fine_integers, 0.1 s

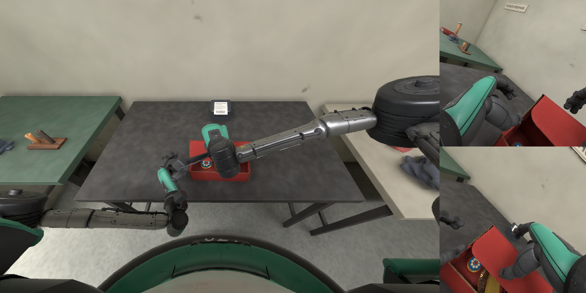R 423 38 197, 36 3 -93, 90 25 36, 80, tips 16 -1 125, 23 95 125, 7 95 125, -10 40 66, -21 39 59. L 391 150 145, 92 -31 -23, -36 -90 -24, 38, tips 15 -18 124, 23 -71 126, 6 -71 125, -10 -40 62, -22 -40 55. Base. Head 1 50. Camera 90 0 605, 62 1 -79, 1 -100 0
42337,3762,19682,17319,22551,3629,8030,1559,-73,12457,2327,9451,12526,669,9463,12518,-976,4045,6595,-2139,3900,5947,39064,15000,14547,23272,-6795,19235,3830,1500,-1792,12355,2297,-7116,12551,604,-7128,12516,-998,-4038,6164,-2168,-3953,5466,0,0,0,103,8730

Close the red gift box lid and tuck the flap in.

42233,3763,19647,17460,22529,3539,8103,1537,-125,12449,2325,9466,12524,666,9477,12519,-979,4049,6581,-2117,3900,5949,39790,16893,14755,22944,-7834,18434,6209,1500,-792,12355,2366,-8349,12570,603,-8348,12514,-998,-4038,6364,-2156,-3957,5638,-7,4,-1,122,8731
